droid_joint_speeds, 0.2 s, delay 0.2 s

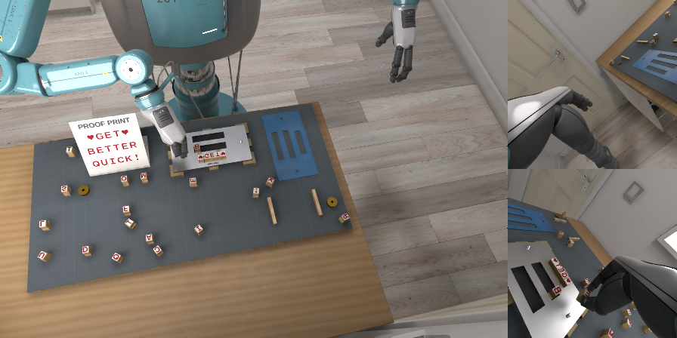R joints 55 38 -78 129 14 -80 67, 424 -77 84, 11 4 -99, 94 31 12, 3, tips 15 34 124, 16 59 125, 6 45 63. L joints -23 40 57 131 65 -87 -4, 311 482 170, 0 0 -100, -100 0 0, 96, tips 15 12 123, 21 -106 124, 4 -106 125. Torso joints 294. Base. Camera 868 -30 876, -41 14 -90, 22 97 5

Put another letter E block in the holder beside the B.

[-0.13, -0.36, -0.10, -0.21, -0.29, -0.35, 0.27, 1.00, 0.000, 0.011, -0.003, -0.001, -0.013, -0.003, 0.000, 0.000, 0.000, 0.00, 0.00, 0.00, 0.00, 0.00, 0.00, 0.01, 0.00, 0.000, 0.000, 0.000, 0.000, 0.000, 0.000, 0.000, 0.000, 0.000, 0.000, 0.000, 0.000, 0.00]
